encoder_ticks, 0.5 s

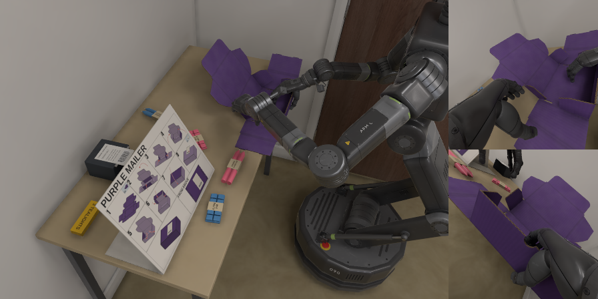R joints 16 19 -41 103 11 -53 20, 451 -28 788, 18 13 -97, 87 44 22, 60, tips 15 8 124, 21 83 125, 3 82 123, -12 77 122, -28 80 109. L joints 37 53 -45 97 76 -45 1, 502 208 888, 1 -33 -94, -87 46 -17, 78, tips 15 0 124, 22 -93 125, 4 -93 125, -12 -94 122, -27 -93 108. Torso joints 330. Base. Camera 92 1179 1769, 33 -62 -71, -88 -48 1
2230,2260,1585,3220,2171,1441,2278,60,15,8,124,21,83,125,3,82,123,-12,77,122,-28,80,109,2473,2646,1542,3150,2918,1541,2061,78,15,0,124,22,-93,125,4,-93,125,-12,-94,122,-27,-93,108,330,0,0,2048

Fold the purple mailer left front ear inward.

2236,2258,1580,3199,2190,1430,2273,58,15,10,124,21,83,125,4,81,125,-13,78,122,-27,80,109,2511,2509,1582,2945,3314,1300,1630,78,15,0,124,21,-93,125,4,-93,126,-12,-94,122,-28,-94,107,329,0,0,2048
